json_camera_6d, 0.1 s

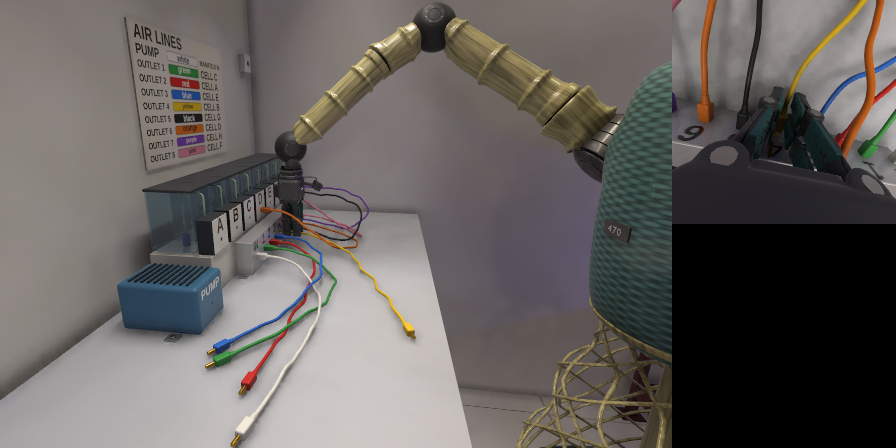R -124 14 1088, -1 96 30, -16 29 -94, 13. Base. Camera 379, 1 -96 -29
{"arm": {"position": [-0.124, 0.014, 1.088], "rotation": [0.987, 0.054, -0.155, -0.164, 0.291, -0.942], "gripper": 0.013}, "base": [0.000, 0.000, 0.000]}

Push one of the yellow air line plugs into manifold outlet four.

{"arm": {"position": [-0.129, 0.014, 1.089], "rotation": [0.987, 0.055, -0.153, -0.163, 0.291, -0.943], "gripper": 0.000}, "base": [0.000, 0.000, 0.000]}
